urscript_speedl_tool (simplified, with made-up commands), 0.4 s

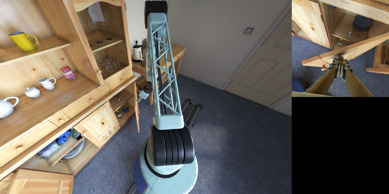R -88 872 728, -42 89 19, 39 -1 92, 0. Camera 1584, 0 74 67, 100 0 0

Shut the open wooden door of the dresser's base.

speedl(in_tool([0.167, -0.078, 0.087, -0.10, 0.03, 0.20]), a=5)
rq_move(255)
